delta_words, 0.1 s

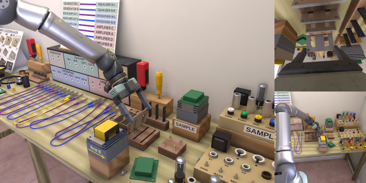R -5 419 737, 52 75 -40, 61 0 79, 95. Camera 539, -1 41 91, 100 3 0

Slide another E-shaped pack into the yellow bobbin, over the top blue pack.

R right 5 up 14 near 12 tipaway 6 tipleft 7 close 10
